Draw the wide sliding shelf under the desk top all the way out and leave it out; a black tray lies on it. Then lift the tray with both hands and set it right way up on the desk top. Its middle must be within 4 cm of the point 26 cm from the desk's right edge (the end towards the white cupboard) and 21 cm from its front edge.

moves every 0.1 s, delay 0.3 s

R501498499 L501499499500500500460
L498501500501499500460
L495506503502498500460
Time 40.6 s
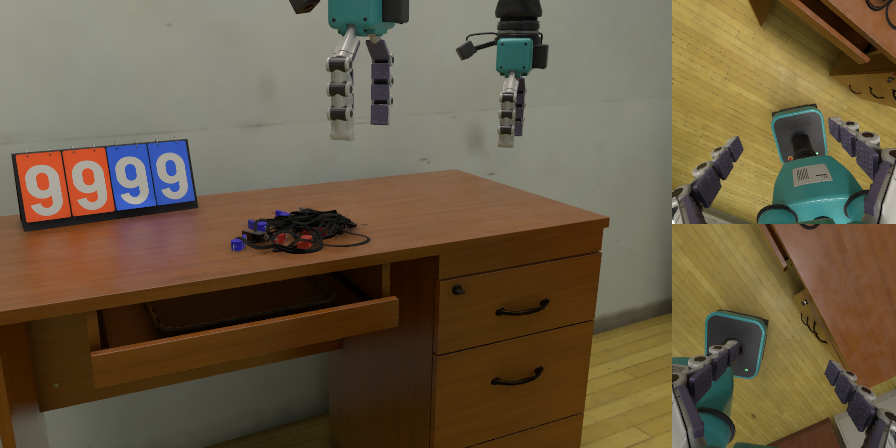C516 R569539508500600500537500593116e637439436 L506524428500600500537500593116e589441364

L487515508505495500460
L478526513508492500477
R500499499 L469536517510489500500
L463543521512488501500
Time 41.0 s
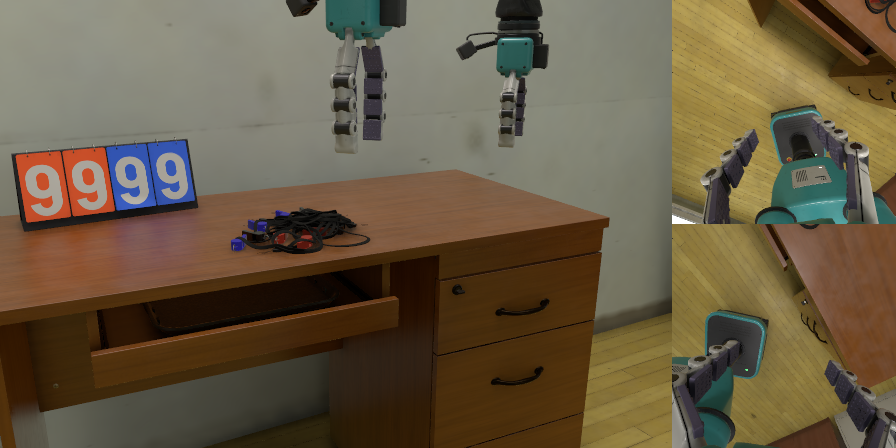C516 R570539508500600500537500593116e637439436 L504525429500600501536499593076e588441365

L460547523513487501500
L459548524514486501500
L459548524514485501500
L458548524514485501500
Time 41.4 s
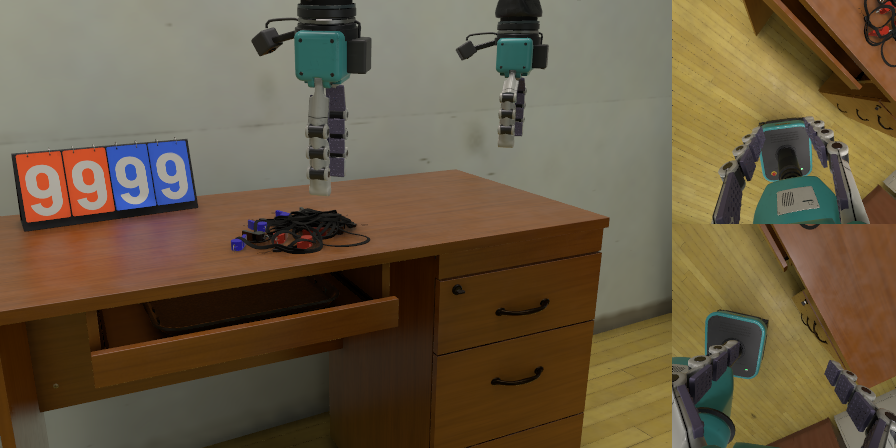C516 R569539508500600500537500593116e637439436 L494538435499599513524488596060e580444369

L458548524514485501500
L458548524514486501500
L458548524514486501500
L459548524514486500500
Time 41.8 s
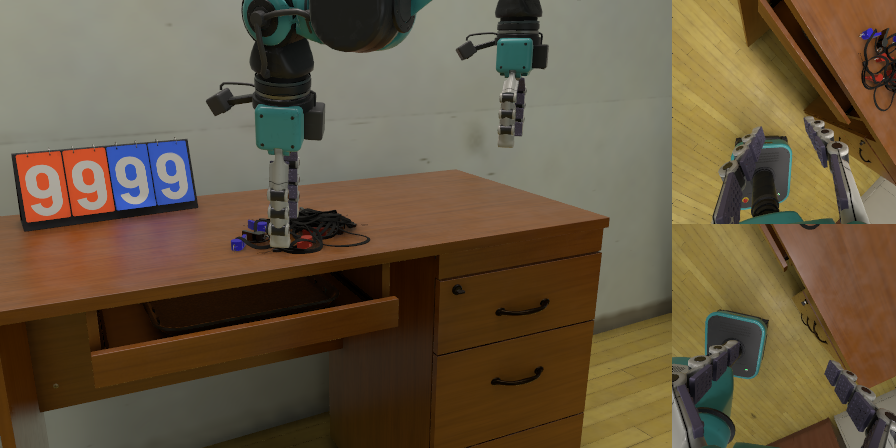C516 R569539508500600500537500593116e637439436 L480555444495596528508473596060e566450376

L459548524514485500500
L458548524514485501500
L458548524514485501500
L458548524514486501500
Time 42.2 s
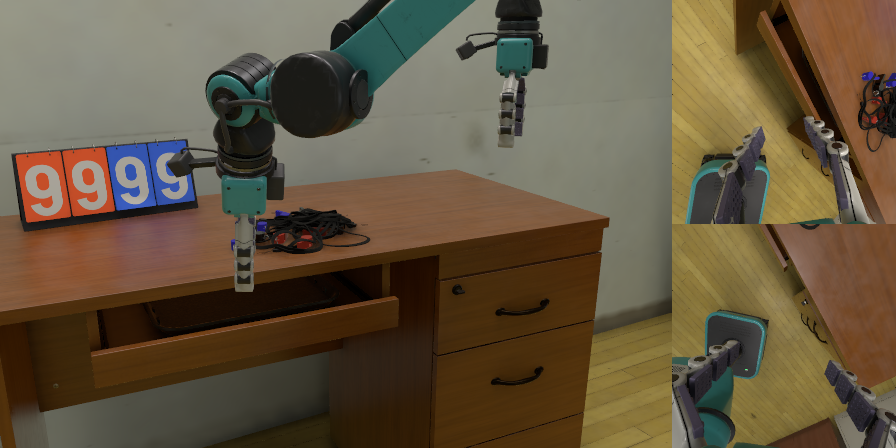C516 R569539508500600500537500593116e637439436 L465572453490590542492458590060e552461382

L461547524513487501500
L466544524512488501500
L474536521509491501500
L484526517506494501500
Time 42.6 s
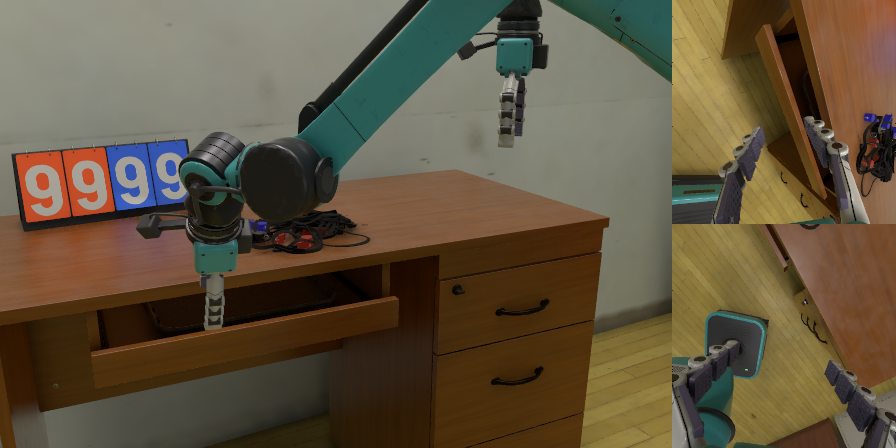C516 R569539508500600500537500593116e637439435 L451589461481583553478444580060e539477387

L492515511
L497506506501498500500
hold
hold
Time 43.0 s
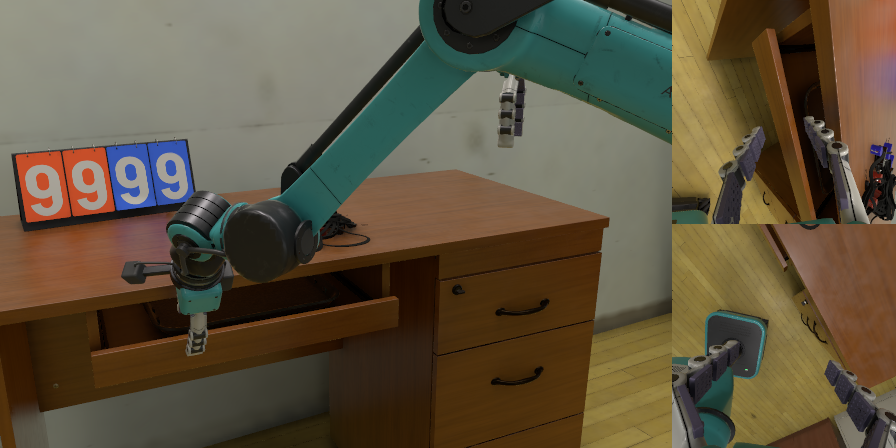C516 R569539508500600500537500593116e637439435 L442602468475577559471436571060e532492391

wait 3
L501497499
L501496499
hold
L501497499
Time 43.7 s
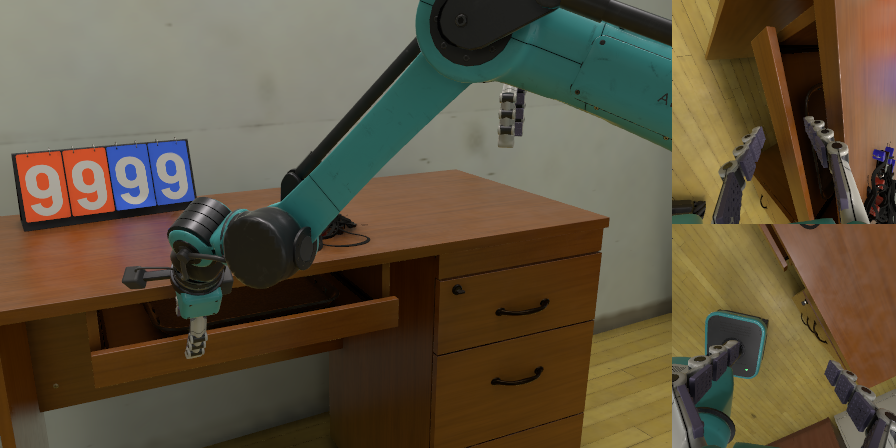C516 R569539508500600500537500593116e637439435 L442603470475577559470436571060e531495392

hold
hold
L500501501
L499505504
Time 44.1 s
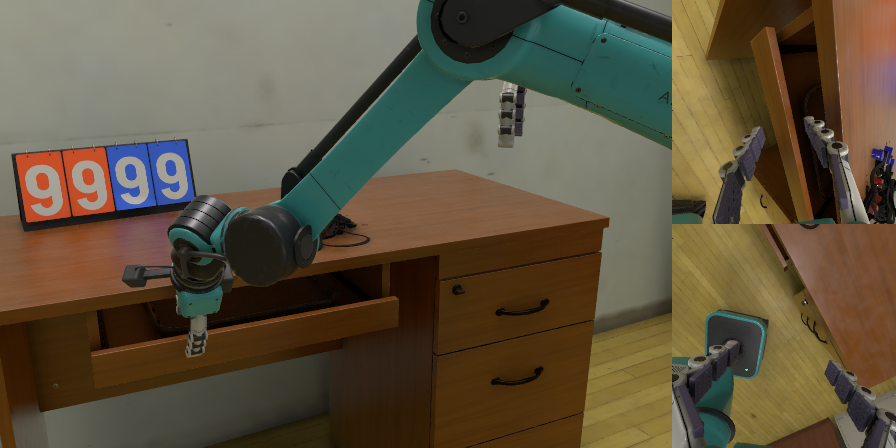C516 R569539508500600500537500593116e637439435 L442602469475577559470436571060e531494392

L497512510
L495518514
L494522517
L493522517
L495518514501500501500
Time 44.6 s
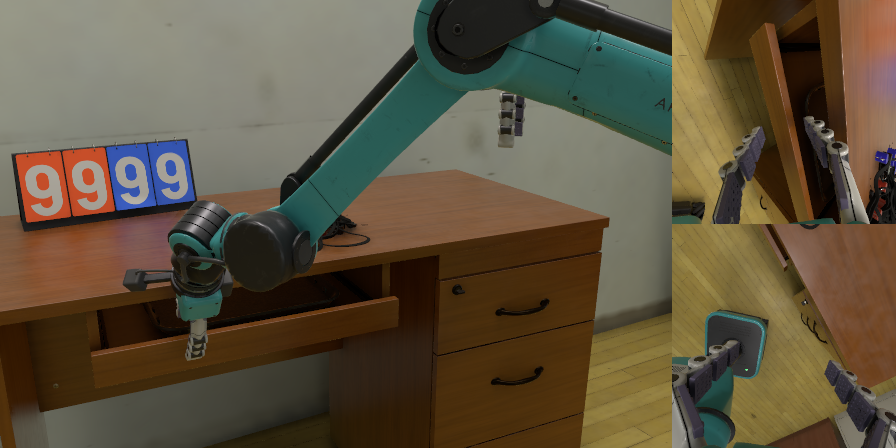C516 R569539508500600500537500593116e637439435 L441605472475577559470436571060e531497393

L497512510501500501460
L498506505501500501460
L499502503500500500460
L500500501500500500460
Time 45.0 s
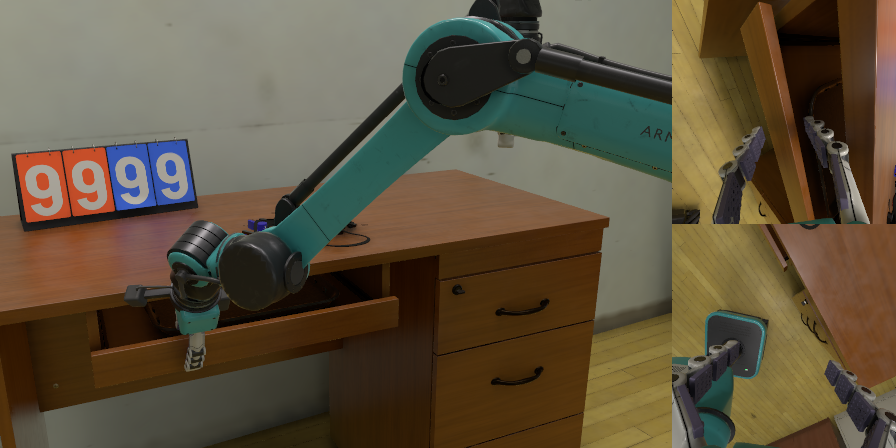C516 R569539508500600500537500593116e637439435 L439613477475577559470436570060e529506396

L500499500500500500460
hold
hold
hold
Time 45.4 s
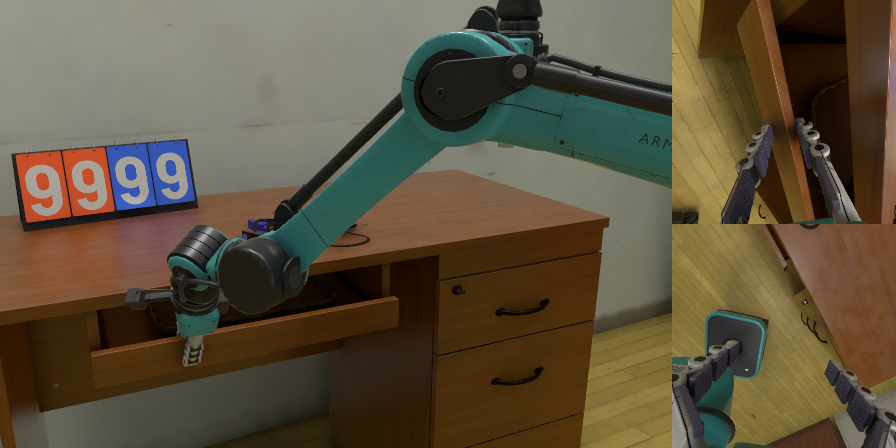C516 R570539508500600500537500593116e637439435 L439614478475577559470436571034e529509397

hold
L502500496
L505500490
L509500480
L514500468
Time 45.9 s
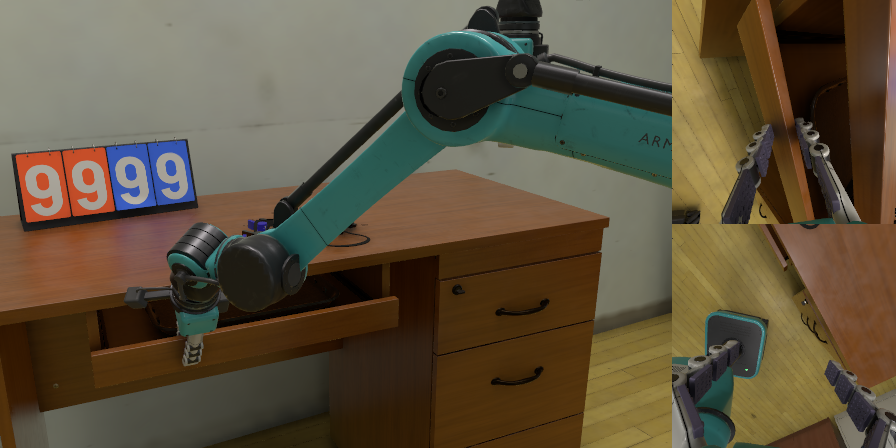C516 R570539508500600500537500593116e637439436 L439614478475578558470437571033e529509397

L520500455
L524500445
L527500438
L528500435
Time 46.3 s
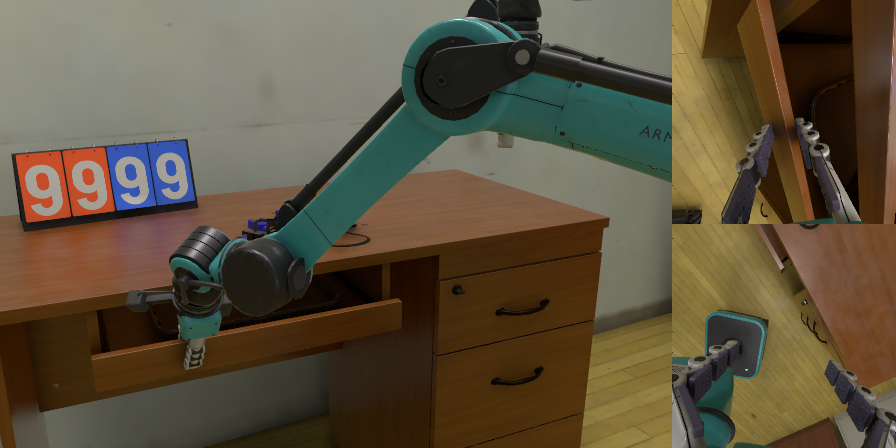C516 R569540508500600500537500593116e637439436 L440614474474577558470436571033e529506396

L529500433
L529500433
L529501434
L528501437
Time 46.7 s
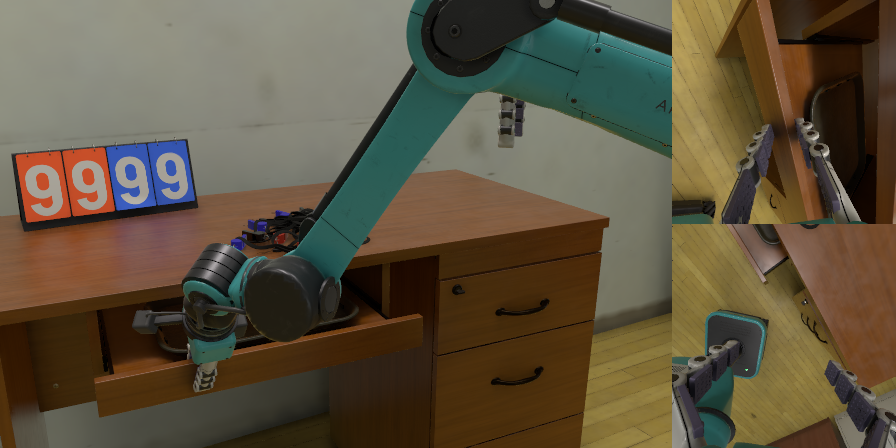C516 R570540508500600500537500593116e637439435 L448614456474577559470436570033e528496388

L525501444
L521501453
L515501465
L511501476
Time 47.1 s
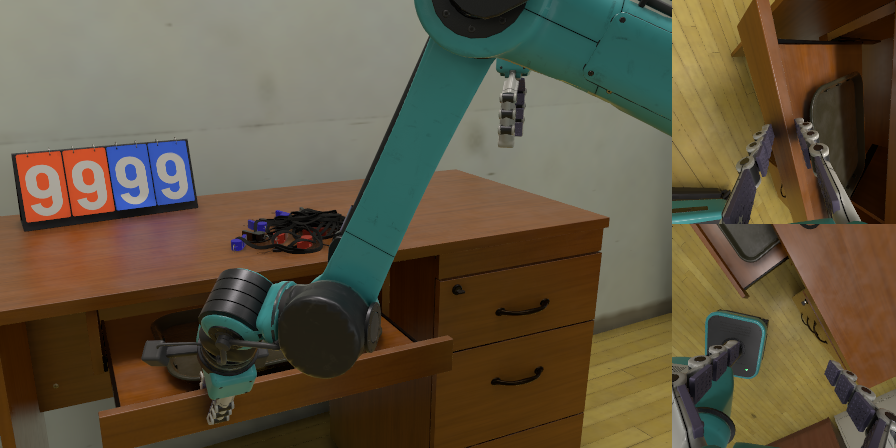C516 R570539508500600500537500593116e637439436 L457613435474576559470435570033e528489379

L507501485
L504501491
hold
hold
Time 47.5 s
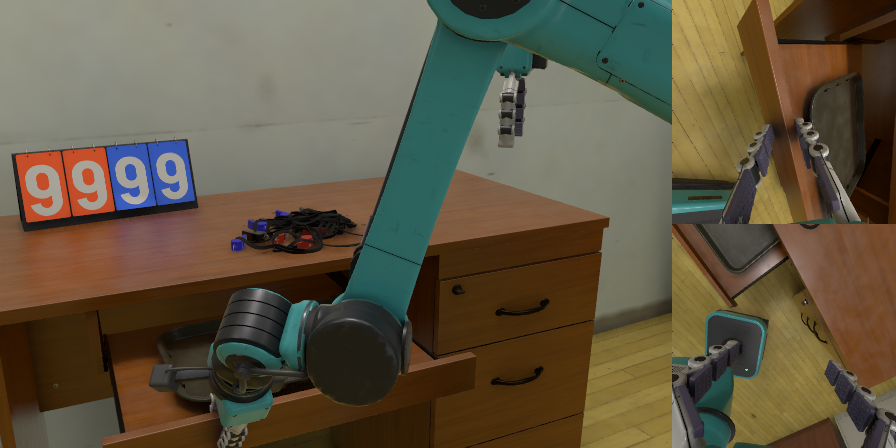C516 R570539508500600500537500593116e637439436 L462613423474577559470436570033e527486373

hold
R498500498500501500460 L503501493500500500527
R495504497501502500460
R488510495501504501460
R482516494501507502460 L503500493
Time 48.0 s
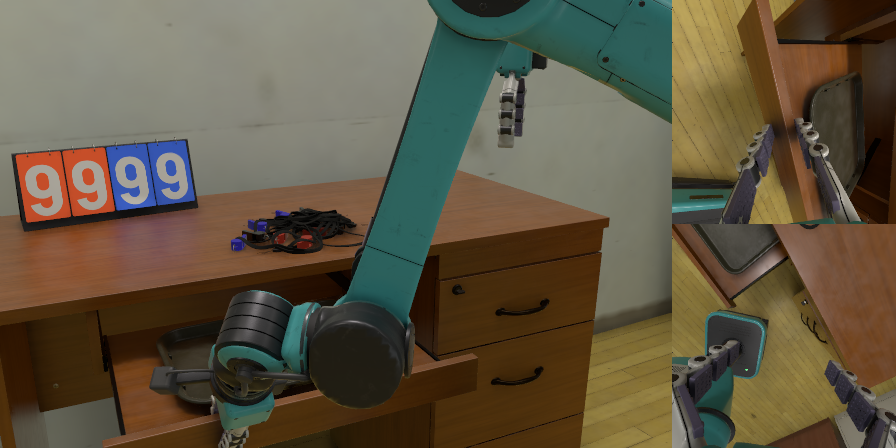C516 R569540508500600500537500593116e637439436 L463613423474576559470435570032e527486372

R475523493502510502467 L501493497
R470529493502512502500 L501485499
R466532492502513502500 L501470499500501500500
R465533491502513503500 L500458499500502501484
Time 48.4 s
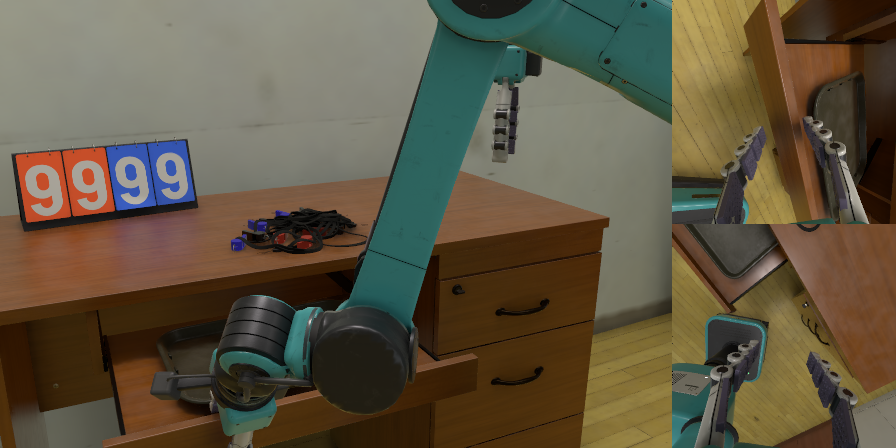C516 R566543507499600501541500591062e635439438 L463614420474576559470436570060e527486371

R465534491502513503500 L498456503498506506500
R464535491502514503500 L494462507497511510500
R463535491502514503500 L491476511496515513500
R463535491502514503500 L489489513495517515500
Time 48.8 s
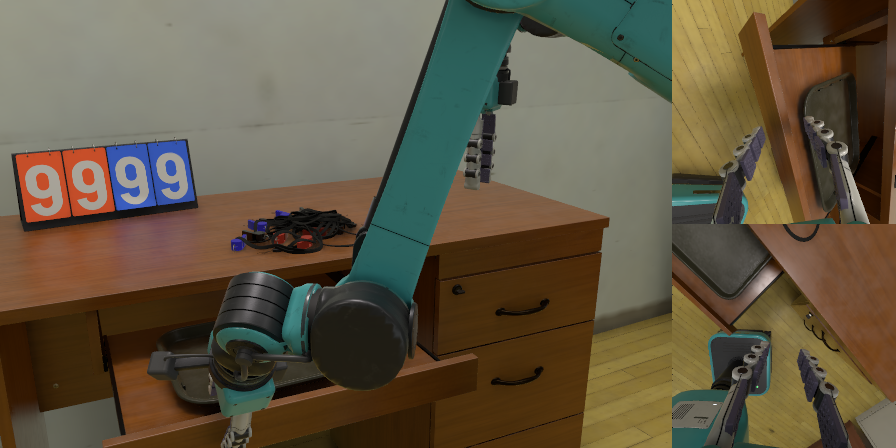C516 R555554505498600503554498584043e626440444 L463606420475577559471436571060e531480370

R464534490502513503500 L489497514495517516500
R464534490502513503500 L490500514495517516500
R464534491502514503500 L489500513495517515500
R464534491502514503500 L489500513495517515500
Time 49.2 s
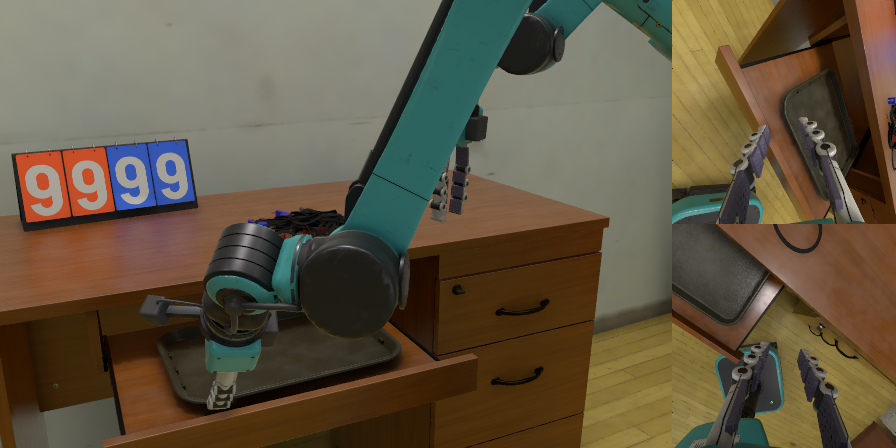C516 R542566502496600507567498574043e613443451 L460597423474576559490437577044e535474371

R464535491502514503500 L489500514494517515500
R464535490502513503500 L490500514494517516500
R465535491502513503500 L489500514494517516500
R467534493502513503500 L489501513495517515500
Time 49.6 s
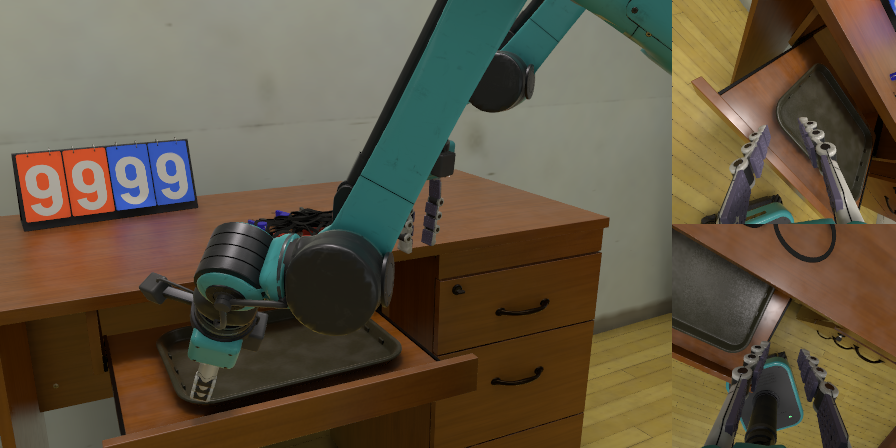C516 R530579499494599510578498562043e599450456 L457597428472575560517442580044e534476373

R474533495502511502500 L489501513495517515500
R482529498501508502500 L489501514495517515500
R491523500 L489500514495518515500
R496515501500503501500 L489500514495518515500
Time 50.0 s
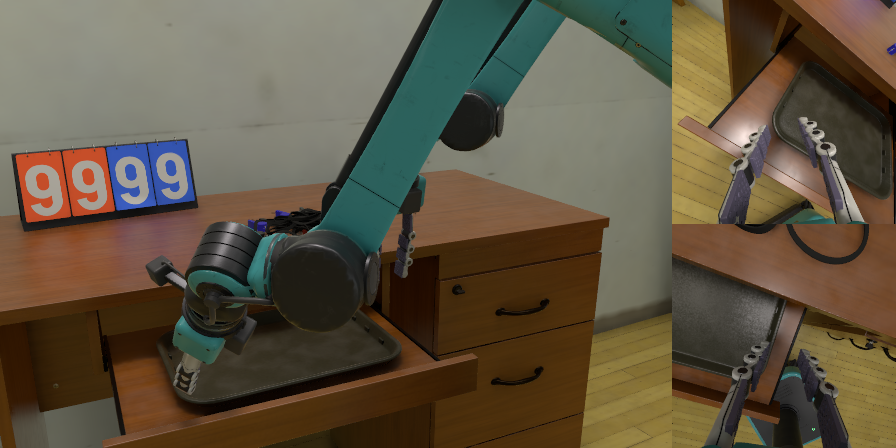C516 R517591496493599514587499549043e586459459 L453598433471574561543453577044e533478375

L490500514494517516500
R500502500 L489500514494517516500
L489501514494517516500
R501499500 L489502514495517515500
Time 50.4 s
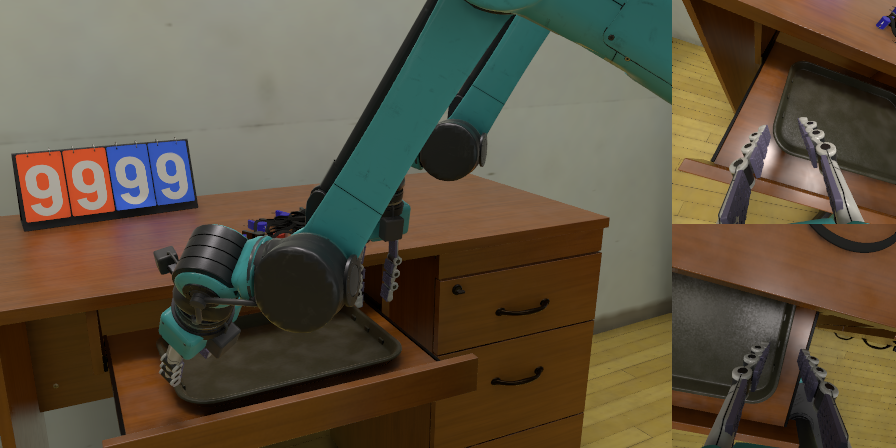C516 R513600496493599515591500542043e578466460 L449599438471573562565467568044e531482377

L490506516495516514500
L491510516496514513500
L493510514497511510500
L495508510498507507500
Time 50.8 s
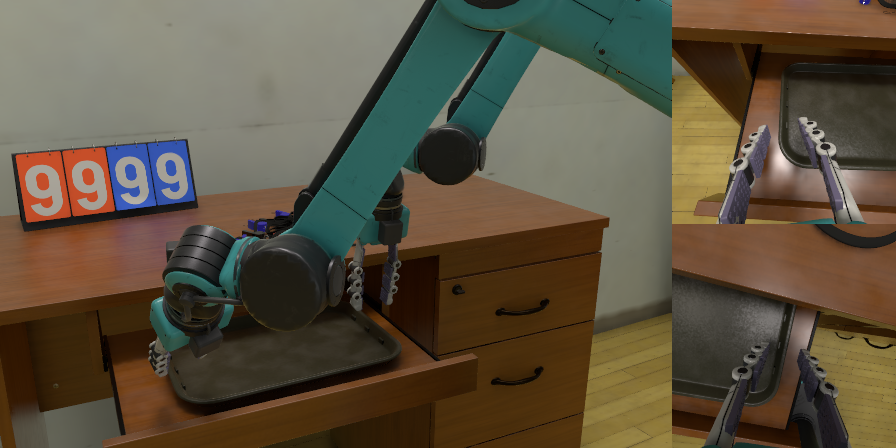C516 R512601496493599516591500542043e578466461 L445600443471572563582485555044e530485379

L497504506499504504500
hold
hold
L501499500
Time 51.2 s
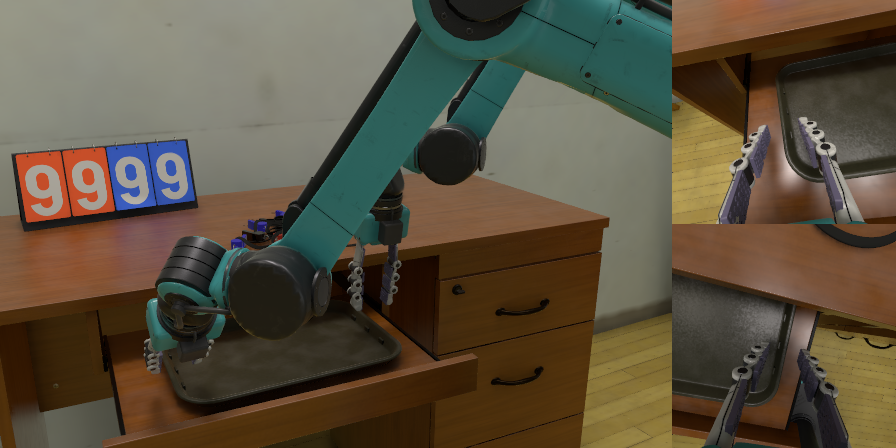C516 R512601496493599515591500542043e578466461 L442603448471571564590498543044e528490381

hold
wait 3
R501497499
hold
hold
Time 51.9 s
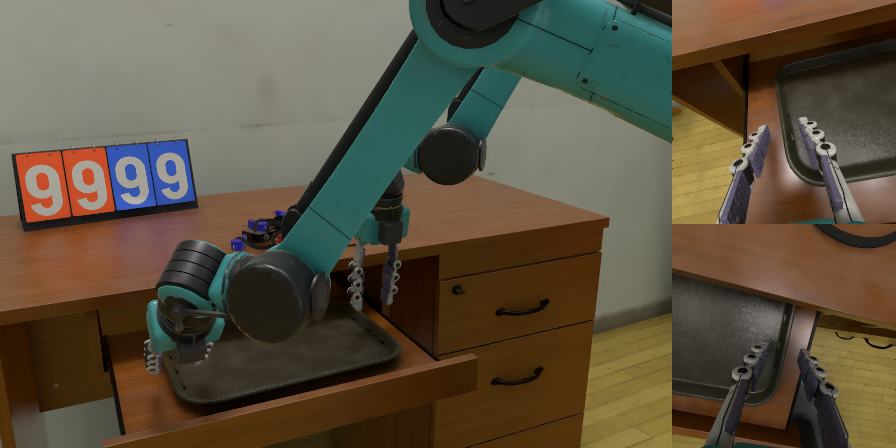C516 R512601496493599515591500542043e578466461 L442604449471571565591500542044e528491382

R501498500
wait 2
R500501500 L500500501
R500505501 L499503504
R499511503 L496507508
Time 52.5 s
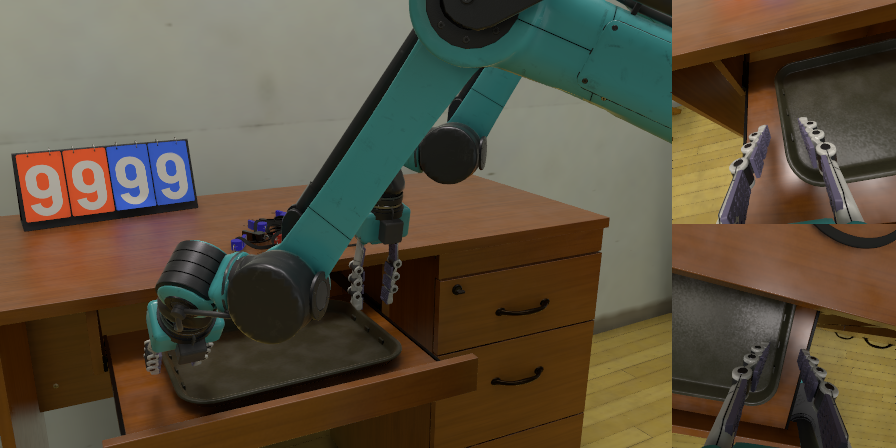C516 R513601496493599515591500542043e578466461 L442604449471571565591500542044e528491382

R499517505501499500500 L495511512
R499521505 L494514514499499500500
R498522505 L494515515
R499517504 L495511512
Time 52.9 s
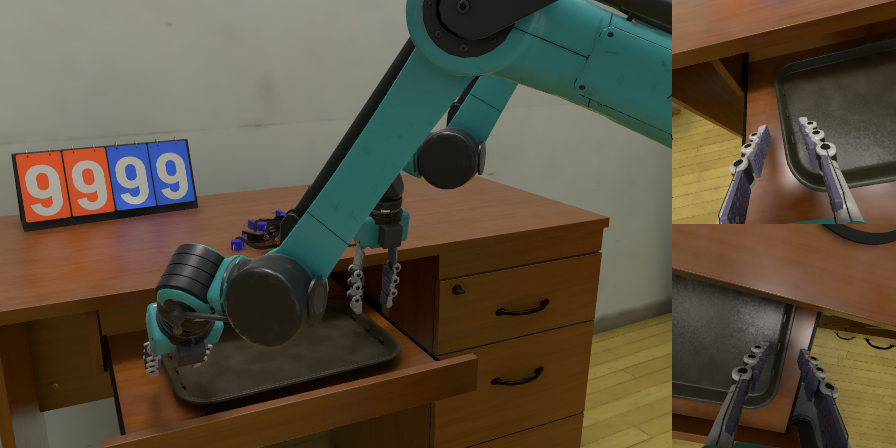C516 R512603497493599516591500542043e577467461 L441606450471571565591500542044e527493383

R499512503500500500460 L497507508500500501460
R500506502500500500460 L498503504500500501460
R500503501500500500460 L499501502500500500460
R500500500500500500460 L500500501500500500460
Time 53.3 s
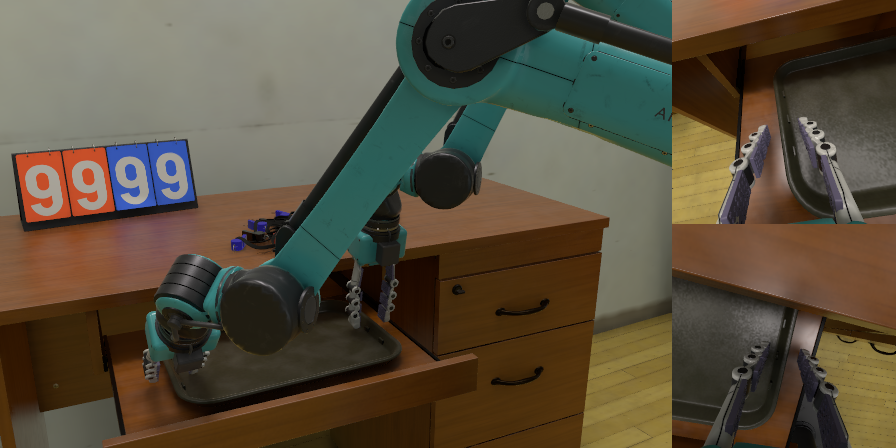C516 R512611498493598516591500542043e572473464 L439611455470571564591500542044e526499385

L501499501500500500476
L500499500
hold
R501499499
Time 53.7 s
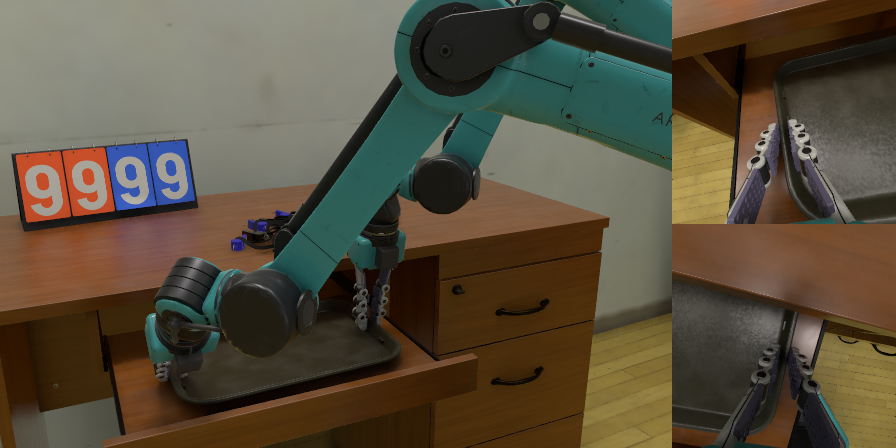C516 R511612499493598516591500542014e571475464 L438612456470571564591500542014e526500386

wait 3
R501494500 L501494500
R501488500 L501489500
R501479500 L501479500
R501472499 L501472499
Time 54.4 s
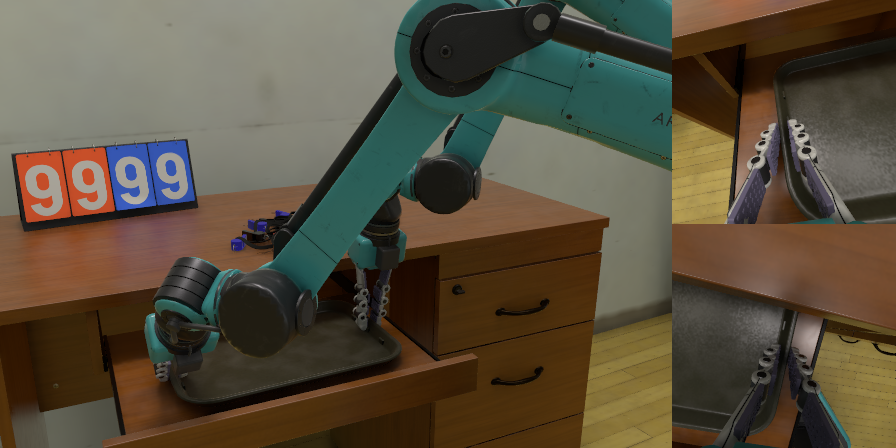C516 R511612499492598516591501541013e572475464 L438612456471571564591499543014e526500386

R501473499 L501472499
R501478499 L500478499
R500486500 L500486500
hold
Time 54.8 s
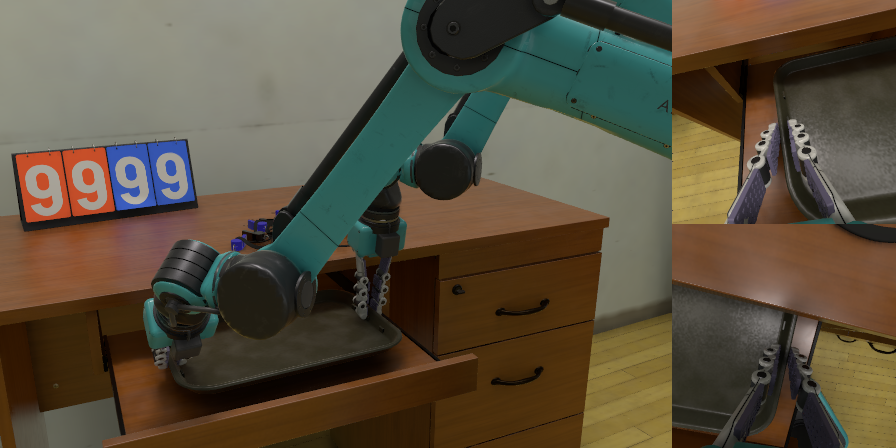C516 R511606499492598516591501542013e574471463 L438606456471571564590499543014e527496386

hold
R501498500501498499500 L501497500500501502500
hold
L501498499
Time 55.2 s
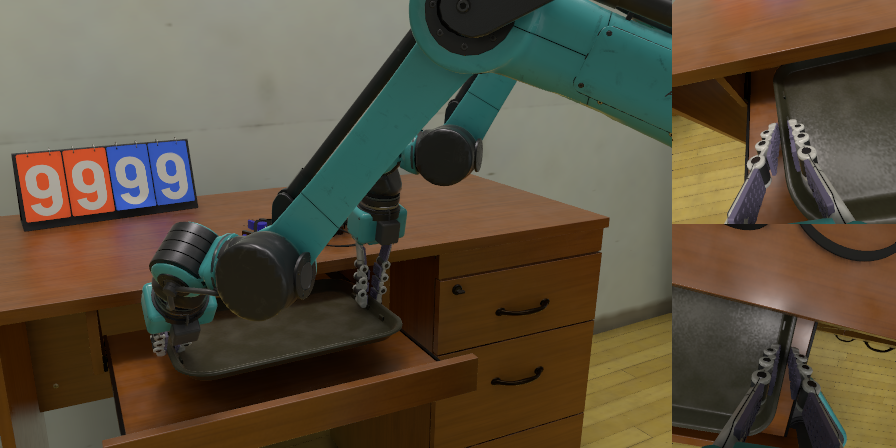C516 R511602499492598516591501542013e577467462 L438602456471571564590499543014e528493385

R501498499501498498500
L500498499499501502500
hold
hold
L501498500
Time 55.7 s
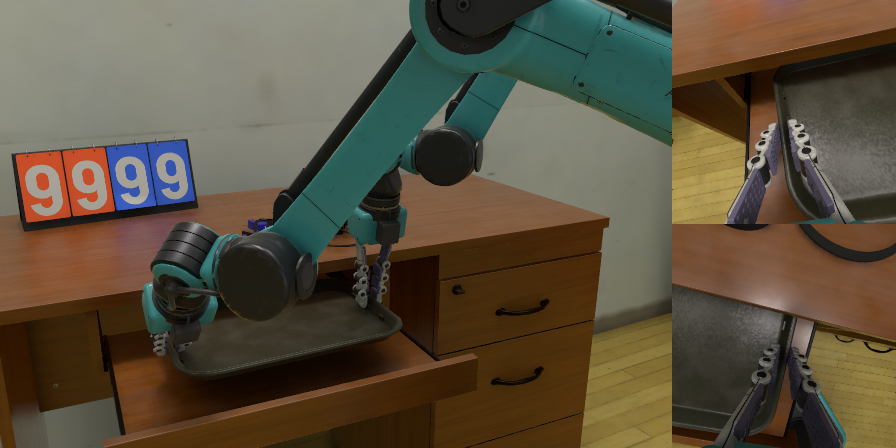C516 R511602499492598516591500542013e577467462 L438602456470571564590499543014e528492385

R503497496 L502498497
R505497490 L504497491
R510496478 L508496481500502501500
R516495465501499499500 L514495468
R521490455501500499500 L518490459500503501500
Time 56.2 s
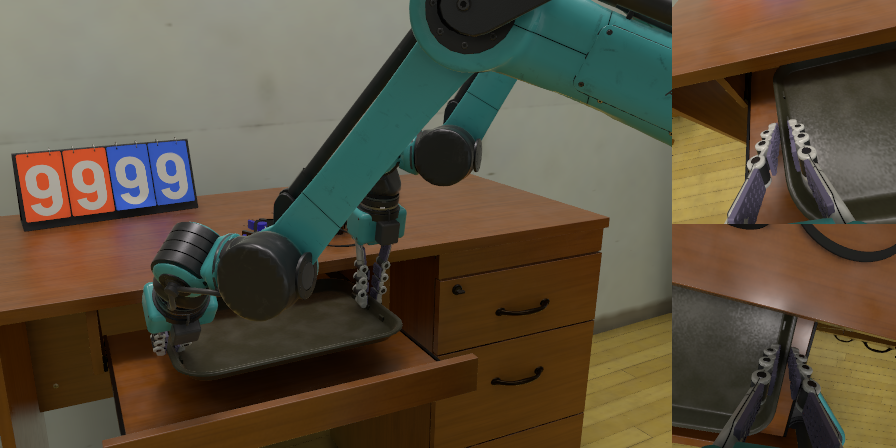C516 R511602499493598516591500542013e577467462 L438602456470571564591500542014e529492385

R525483450 L522483455499503501500
R525470456500500498500 L522470461499503501500
R523455470 L521455474
R521444486 L519443488
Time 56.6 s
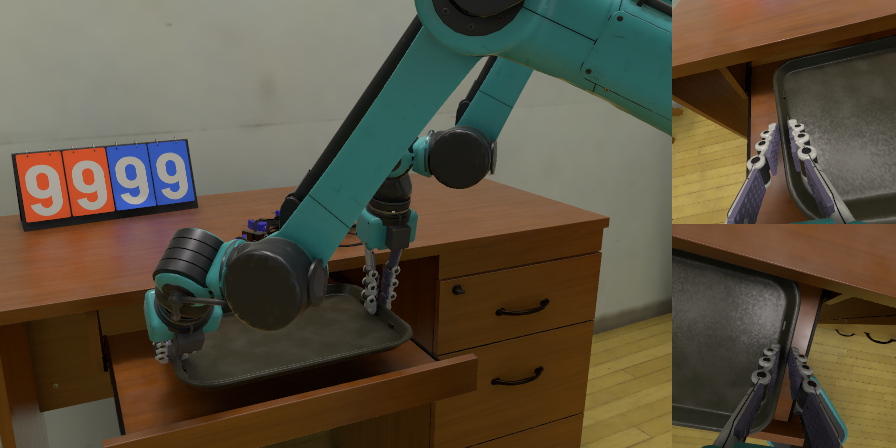C516 R516601489492598517591500541013e579464457 L442601447471571565591500541014e529488381

R519437500 L518436501
R521440514 L520439514
R525448529 L524448528
R529463542 L528462542
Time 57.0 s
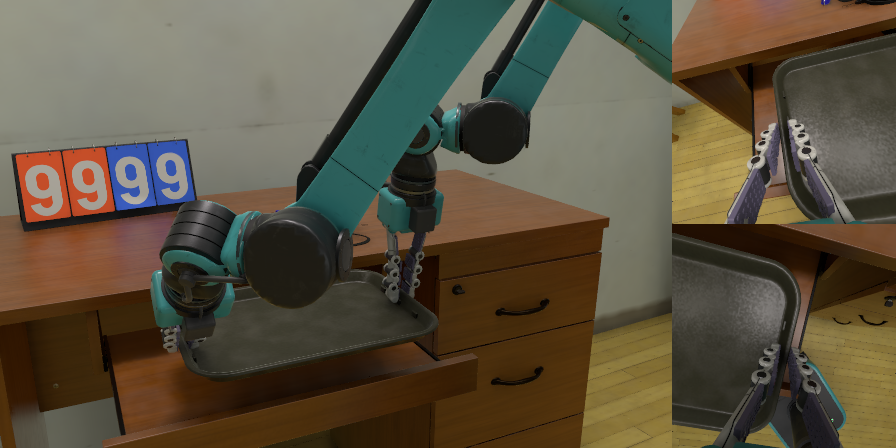C516 R523588477494598517592499540013e590453449 L449588437472571565592500539014e535475374

R532478552 L531477552
R533489558 L533489557
R533496560 L534495560
R534498561 L534498560
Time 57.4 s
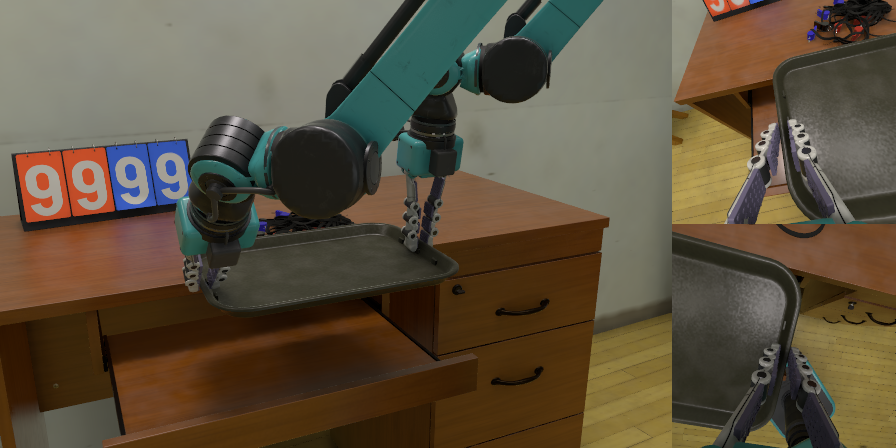C516 R531570484494599516592499540013e608444447 L456570444472571565592500539013e547462375

R534499561 L534498560
R533499561 L534499560
R533499561 L534499560
R533499561 L534499560
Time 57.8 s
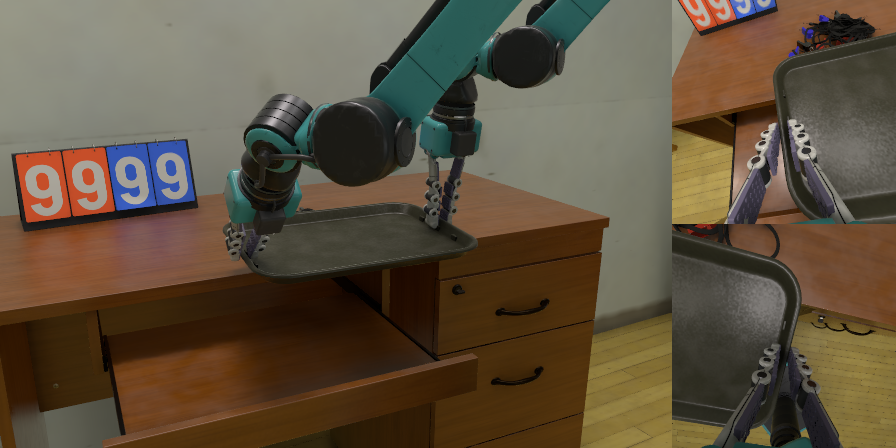C516 R542568504494599516592500540013e613444451 L467568464472571564592501540013e553461383

R533499561 L534498560
R533499560 L534498560
R533499560 L534499560
R533499560 L534498559
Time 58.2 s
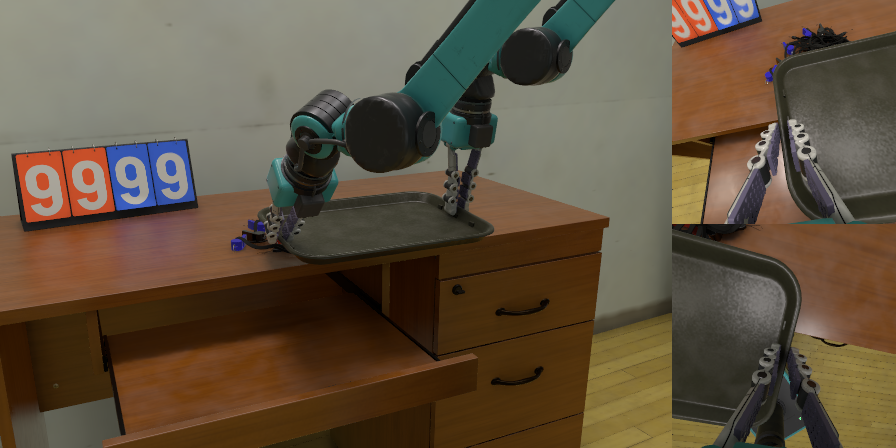C516 R553569525494599516592499540012e614445458 L478569485472571564592501540013e558462392

R533499560 L534498559
R533499560 L534498560
R533499561 L534499560
R533499561 L534499560
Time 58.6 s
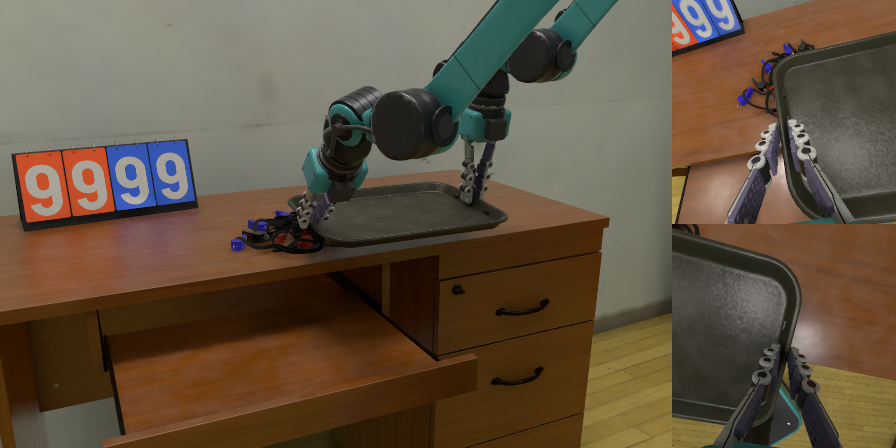C516 R564569545494599516592499540012e615447467 L489569505472571564592501540013e562465401

R533499561 L534499559
R533499560 L534498559
R533498560 L534498559
R533499560 L534498560
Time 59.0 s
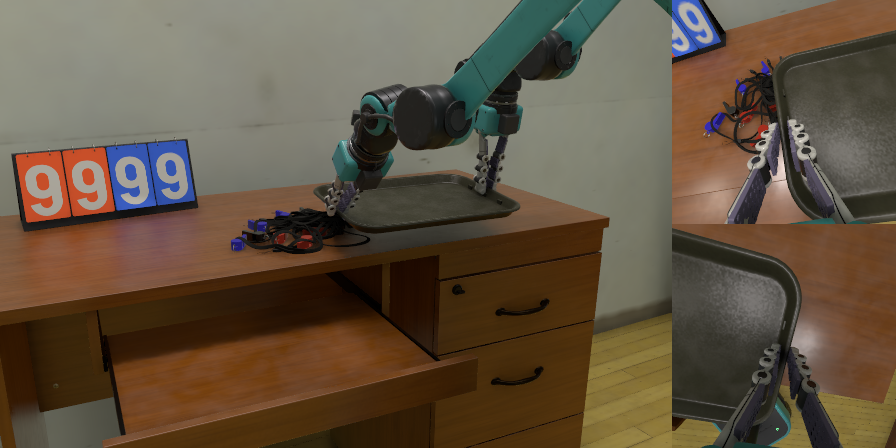C516 R575569566494599516592499540012e617452477 L500569526472571564592501540013e567471410

R533499560 L534499560
R531503557 L532502557
R528509552 L530509551
R523518542 L524517541
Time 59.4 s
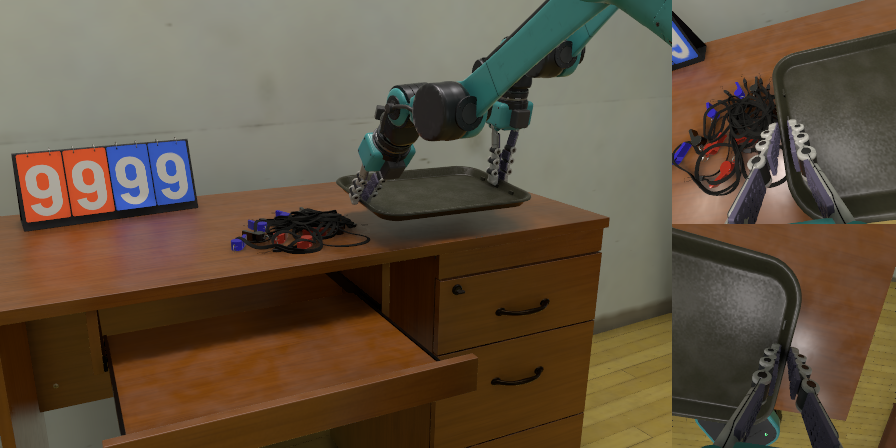C516 R587569586494599516592499540012e619458488 L512569546472571564592501540013e571479420

R516526529 L517525528
R510528518 L511527517
R505525509 L506525508
R502517504 L504517503
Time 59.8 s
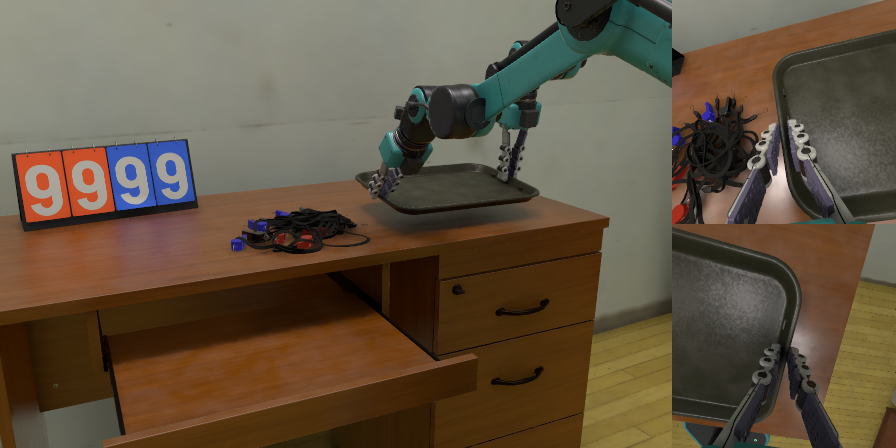C516 R597573605494599516592499540012e622468500 L522573564472571564592501540013e575492429

L502509501
R500504500
hold
hold
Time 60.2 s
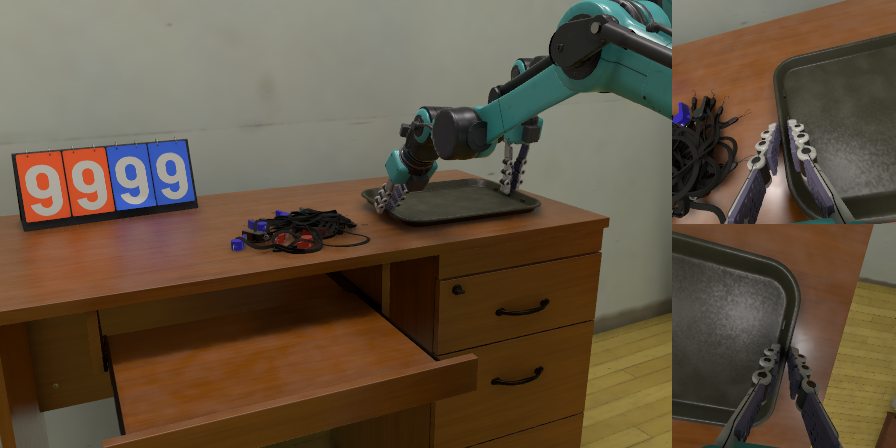C516 R599581609494599516592499540012e622474505 L524582569472571564592500539013e575501433

R499501500500500501538 L501500499500500500537
hold
R499500500 L501499498
R500497499 L499497497
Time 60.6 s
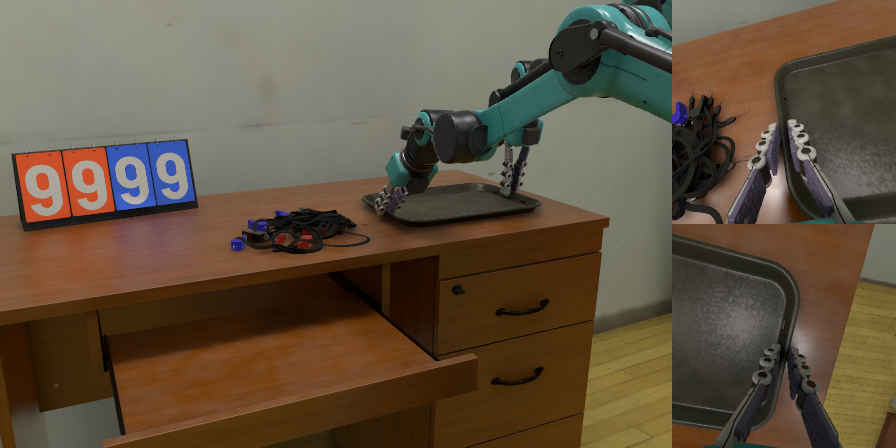C516 R599582610494599516592499540012e622475506 L525582569472571565592501539013e575502433

R501491497 L500492494
R502486497 L502489491
R502476496 L505481486
R503465495 L508473480
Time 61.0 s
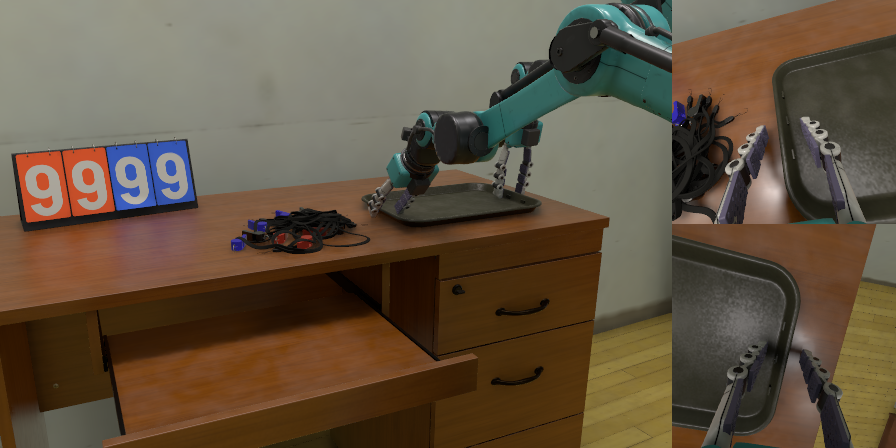C516 R599582610494599516592500539050e622475506 L525582569472571565592501539050e576502433

R503453492 L512464473
R504445491 L514458468
R504445491 L514458468
R503451492 L512463471
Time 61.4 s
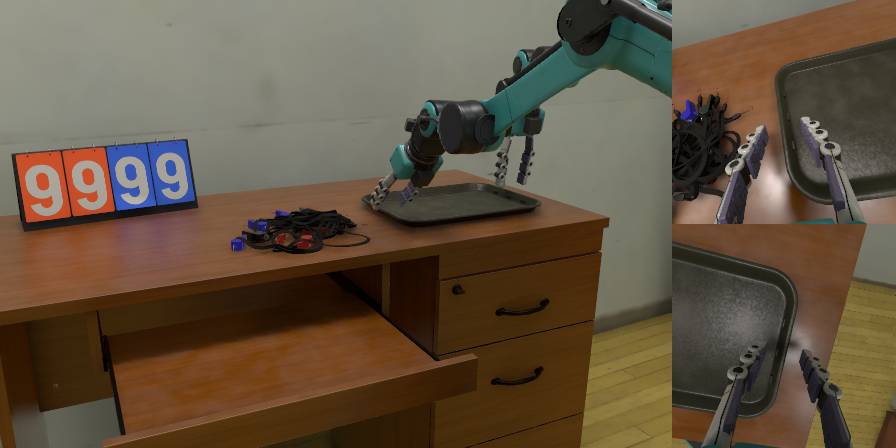C516 R600574609494598516592500540050e623472503 L527576565472571565592501539050e576494431

R502463495 L509472479
R502475496 L506481486
R501486498 L504489492
L502494496
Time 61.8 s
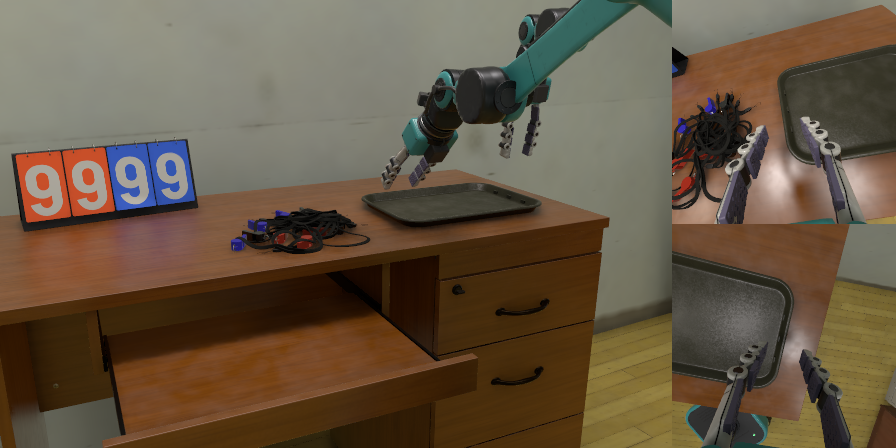C516 R601557606494598516592500540050e625464496 L531563554472571565592501539050e580478423

hold
hold
hold
hold
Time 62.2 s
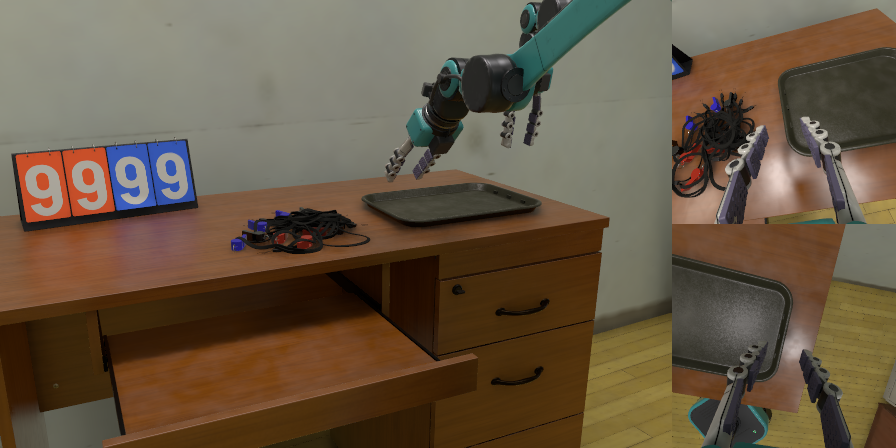C516 R601553606494598516592500540050e625462494 L532560552472571565592501539050e581473419

hold
R501497498
hold
hold
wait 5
